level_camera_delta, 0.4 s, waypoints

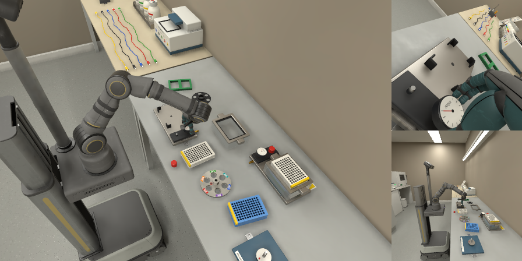R -23 909 829, 0 100 0, -40 0 92, 53, tips 12 6 105, 17 71 105, 3 72 106. Base. Camera 1820, 1 75 66, 100 -1 0

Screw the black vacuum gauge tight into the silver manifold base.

R499501500500500500495t500505500i500495500m500495499
